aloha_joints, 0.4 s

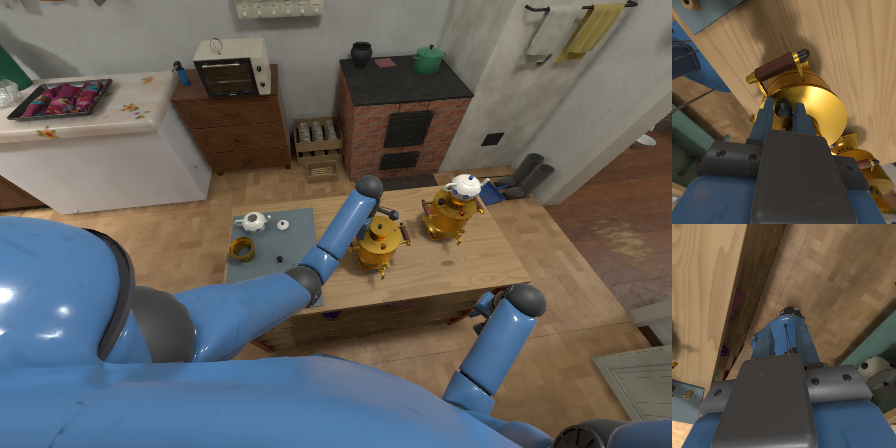R joints 26 -5 112 0 -103 5, 385 -364 170, 7 -3 -100, -52 -85 -1, 32. L joints -19 28 78 0 -106 97, 569 42 223, 0 0 -100, 98 -21 0, 30. Torso joints 832. Base. Head 14 56. Camera 99 18 947, 55 14 -83, 25 -97 0
[-0.340, 0.489, 1.362, 0.005, -1.850, 1.699, 0.32, 0.453, -0.080, 1.957, -0.002, -1.801, 0.094, 0.34, 0.832, 0.000, 0.000, 0.000, 0.251, 0.971]

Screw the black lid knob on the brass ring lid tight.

[-0.342, 0.487, 1.365, 0.003, -1.848, 2.538, 0.32, 0.453, -0.080, 1.957, -0.002, -1.801, 0.094, 0.34, 0.832, 0.000, 0.000, 0.000, 0.250, 0.971]
